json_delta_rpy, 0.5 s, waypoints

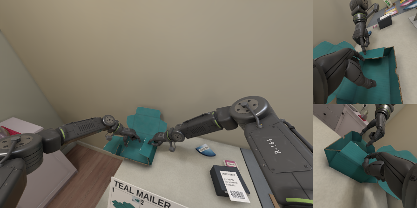R 533 -51 876, 7 11 -99, 49 86 13, 0, tips 28 66 79, 24 94 102, 5 34 54, -8 32 49, -19 31 46. L 545 92 902, -20 -15 -97, -21 97 -11, 45, tips 13 0 104, 13 -78 105, 5 -37 62, -8 -33 55, -18 -33 50. Base. Camera 142 -8 1449, 83 -8 -56, -10 -100 0

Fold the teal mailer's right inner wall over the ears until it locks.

{"right": {"position": {"x": 0.0, "y": -1.6, "z": -3.7}, "rotation": {"roll": -0.6, "pitch": 0.4, "yaw": -0.1}, "thumb": {"thumb_x": 0.1, "thumb_y": 0.0, "thumb_z": 0.7}, "index": {"index_x": -1.8, "index_y": -9.4, "index_z": 3.2}, "middle": {"middle_x": 0.0, "middle_y": -0.3, "middle_z": 0.4}, "ring": {"ring_x": -0.1, "ring_y": -0.4, "ring_z": 0.7}, "little": {"little_x": 0.1, "little_y": 0.0, "little_z": -0.1}}, "left": {"position": {"x": -19.2, "y": 1.1, "z": 6.1}, "rotation": {"roll": -5.2, "pitch": 11.2, "yaw": 19.6}, "grip": 0.56, "thumb": {"thumb_x": -0.1, "thumb_y": 0.1, "thumb_z": -0.1}, "index": {"index_x": 0.1, "index_y": 0.7, "index_z": 0.5}, "middle": {"middle_x": 0.0, "middle_y": 0.0, "middle_z": 0.1}, "ring": {"ring_x": -0.1, "ring_y": -0.1, "ring_z": -0.3}, "little": {"little_x": 0.4, "little_y": -0.1, "little_z": -0.8}}, "base": {"forward": 0.0, "left": -0.1, "turn_left": 0.0}}
